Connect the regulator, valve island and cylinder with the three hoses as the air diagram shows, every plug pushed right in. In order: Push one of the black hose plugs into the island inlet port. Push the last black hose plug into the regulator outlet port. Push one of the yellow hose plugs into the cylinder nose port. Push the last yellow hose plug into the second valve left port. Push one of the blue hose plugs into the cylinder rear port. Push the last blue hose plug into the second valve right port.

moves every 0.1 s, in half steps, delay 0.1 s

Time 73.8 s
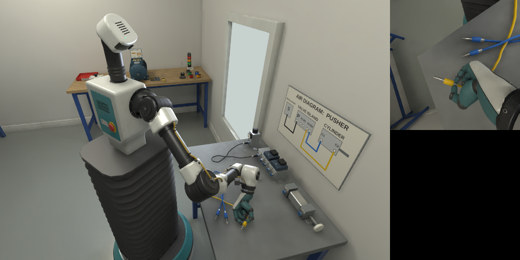C533 R556711381526546415436574520000t517535606i519554608m506545563r490543556l478542551e505640375

R506496504499524478500
R504496502499524478500
R504498504499522478500
R506498502498522476500
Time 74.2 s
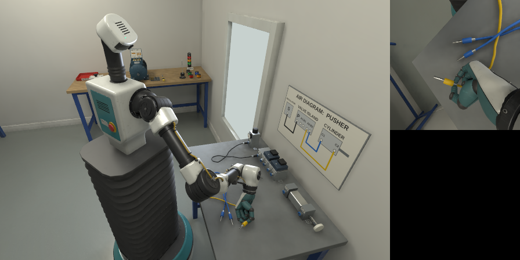C533 R557711381518541411453583528000t517535606i519554608m506545563r490543556l478542551e505639375

R506498504498522476500
R506496502499522478500
R504496504501522478500
R506496504501524478500
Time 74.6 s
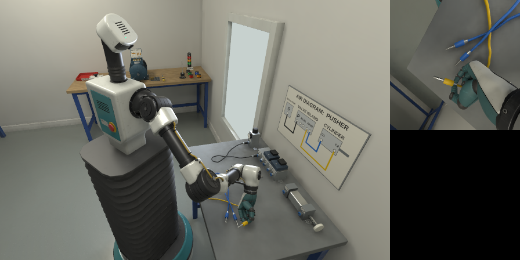C533 R558711381511538408471590533000t517535606i519554608m506545563r490543556l478542551e505639375

R506498504501524478500
R506498504499522478500
R506498504499522478500
R506498504501522480500
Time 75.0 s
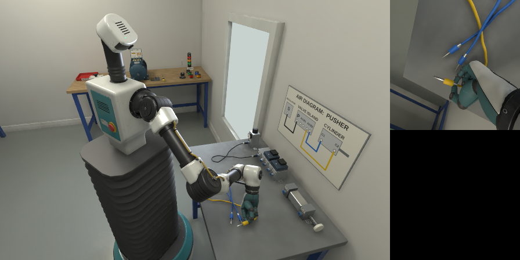C533 R559711381501536407491593536000t517535606i519554608m506545563r490543556l478542551e506638374

R506496504501524480500
R504496502501524480500
R504498504501524480500
R506498504501522480500
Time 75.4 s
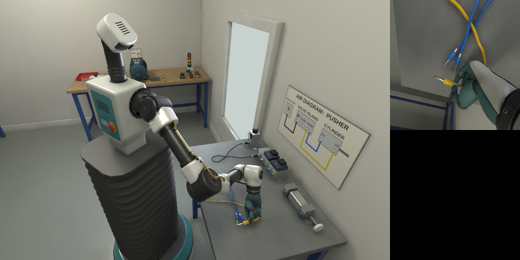C533 R560711381491537407510593536000t517535606i519554608m506545563r490543556l478542551e506638374

R506498506501522478500
R506496504501522478500
R506496504499522480500
R504496502499514488500
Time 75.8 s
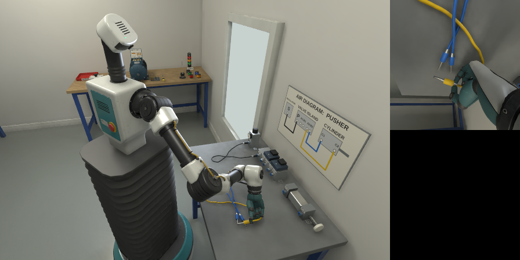C533 R561712382483539410529590533000t517535606i519554608m506545563r490543556l478542551e507637374

R502498502500506494500
hold
R498496502
hold
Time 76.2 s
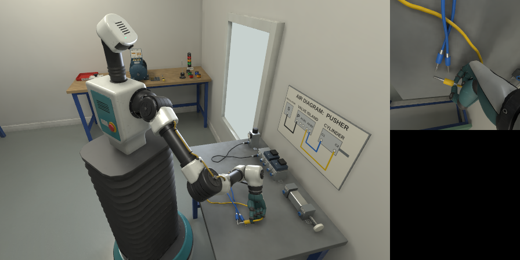C533 R562712382479540411536588531000t517535606i519554608m506545563r490543556l478542551e507637374

hold
R502496502501510492500
R506496504501520484500
R508496503501524478500
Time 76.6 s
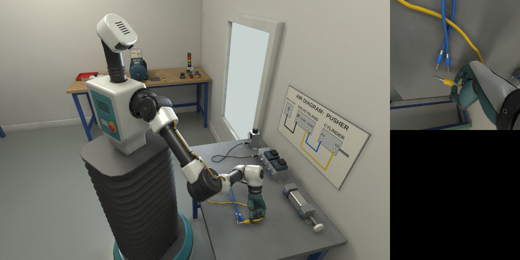C533 R562712382478540411538588530000t517535606i519554608m506545563r490543556l478542551e507637374

R508496505500524476500
R508496503500524476500
R508496503502524476500
R508496503503524478500
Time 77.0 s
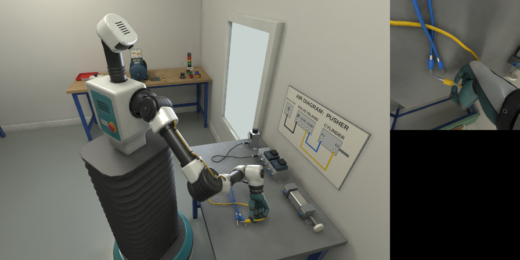C533 R563712383470545416556580523000t517535606i519554608m506545563r490543556l478542551e507637374

R508494505505524478500
R508494505505526478500
R508494503505526478500
R508496503505526478500
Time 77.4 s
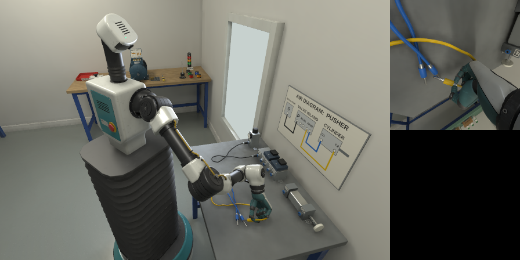C533 R565712384464552422570570514000t517535606i519554608m506545563r490543556l478542551e508635373

R510494503504526476500
R510494505504526476500t501508496i501493496
R510494505504528476500t502510495i502491495
R510496503505528478500t502511494i502490494
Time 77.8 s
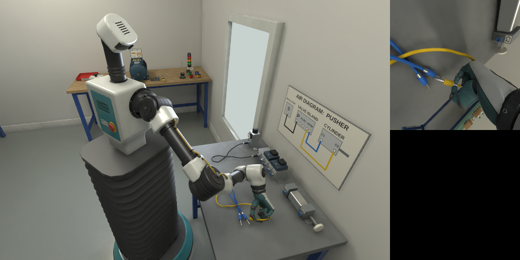C533 R567712384460560431582557502000t517534607i519554608m506545563r490543556l478542551e508633372

R510496503504528476500t502510495i502491495
R510494503504528476500t502508497i500494497
R510494505504528476500
R512494503506528476500
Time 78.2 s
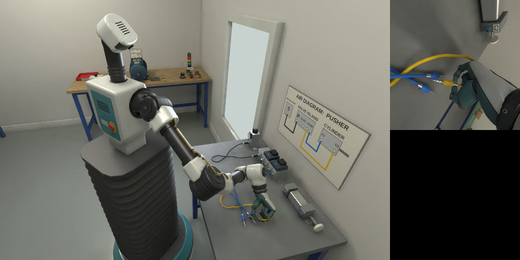C533 R569712385458569441589543486000t517535606i522553608m506545563r490543556l478542551e509633372

R512494503506528476500i500493496
R512494503508528475500
R512494505508530473500
R512494505508528473500
